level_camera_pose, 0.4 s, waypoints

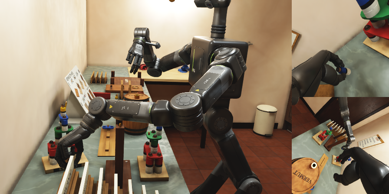R -53 260 1353, -32 93 -15, 13 -11 -98, 39, tips 15 20 124, 24 73 126, 6 74 126, -10 40 66, -21 39 60. L -239 504 839, 2 98 -21, 96 4 29, 16, tips 15 -31 124, 23 -62 125, 7 -61 125, -10 -40 58, -21 -40 52. Base. Camera 602, 1 28 96, 100 -5 0
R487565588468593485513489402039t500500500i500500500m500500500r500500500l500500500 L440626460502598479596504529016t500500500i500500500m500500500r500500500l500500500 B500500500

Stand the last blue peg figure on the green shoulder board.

R487565588468593485514489402039r500499499l499501499 L445601461499598480599503512001t500489497i499506498m500506498r500500499 B499500500
